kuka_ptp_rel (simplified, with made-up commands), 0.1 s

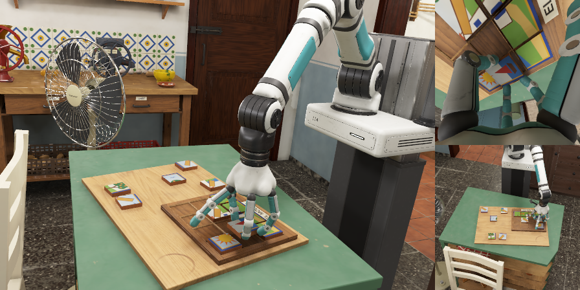R joints -26 45 88 0 47 -70, 601 268 58, 0 -1 -100, -12 99 -1, 55, tips 0 -39 147, 112 -36 129, 20 27 148, -21 26 147, -112 -36 129. Torso joints 699. Base. Camera 1036 915 500, -45 -83 -32, -89 45 8

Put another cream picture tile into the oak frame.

PTP_REL {A1 -0.12, A2 0.19, A3 -0.21, A4 -0.01, A5 0.03, A6 0.12}
GRIP(39.8)
